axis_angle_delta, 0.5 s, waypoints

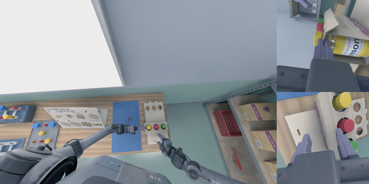R 177 -164 165, 32 43 -84, 87 23 45, 55. L 227 -37 123, 34 -94 0, 2 0 -100, 1. Base. Head 15 69. Camera 214 15 971, 35 10 -93, 27 -96 0

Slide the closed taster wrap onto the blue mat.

right position: 5.4 1.0 1.3; rotation: -0.26 0.95 0.19 20.1; gripper: 9.4
left position: 0.1 0.0 0.0; rotation: 0.30 -0.95 0.09 0.6; gripper: 0.0
base: 0.0 0.0 0.0
head: 0.1 0.0
